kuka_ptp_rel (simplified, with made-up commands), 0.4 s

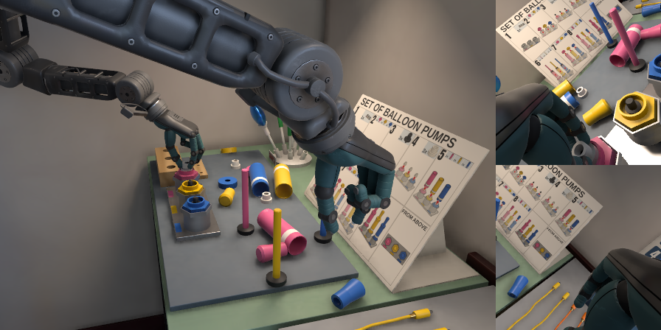R joints 51 80 -76 90 91 -29 -10, 524 -490 1014, -1 1 -100, 96 27 0, 14, tips 15 26 124, 15 68 125, 7 43 74, -10 40 66. L joints -12 22 -29 109 2 -48 16, 402 116 866, 7 -2 -100, -93 37 -7, 12, tips 15 -33 124, 24 -59 126, 6 -60 124, -10 -43 56. Torso joints 531. Base. Camera 282 -913 1285, 25 89 -38, 96 -27 -1

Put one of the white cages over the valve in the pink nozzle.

R: PTP_REL {A1 0.03, A2 -0.04, A3 0.02, A4 -0.05, A5 0.01, A6 -0.03, A7 -0.01}
R: GRIP(14.5)
L: PTP_REL {A1 0.11, A2 -0.06, A3 -0.03, A4 -0.24, A5 -0.01, A6 0.14, A7 -0.02}
L: GRIP(0.0)
L: SET_thumb({thumb_x -0.4, thumb_y 2.9, thumb_z 0.9})
L: SET_index({index_x -0.2, index_y -0.7, index_z 0.0})
L: SET_middle({middle_x 0.0, middle_y -1.7, middle_z 0.9})
L: SET_ring({ring_x 0.0, ring_y -1.8, ring_z -0.6})
